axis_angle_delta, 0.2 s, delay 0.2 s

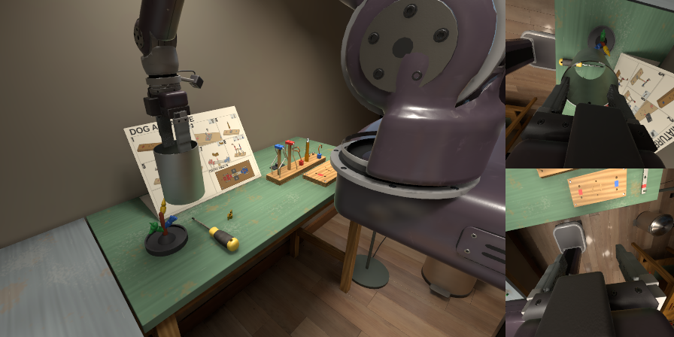R 331 -323 350, 0 0 -100, 0 -100 0, 94. L 518 219 271, -1 0 -100, 100 1 -1, 73. Base. Camera -14 450 466, 68 -59 -43, -67 -74 -4

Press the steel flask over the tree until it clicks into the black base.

right position: 0.0 0.0 0.0
left position: 3.0 5.6 0.1; rotation: 0.56 -0.82 0.05 0.5; gripper: 7.7
base: 0.0 0.0 0.0
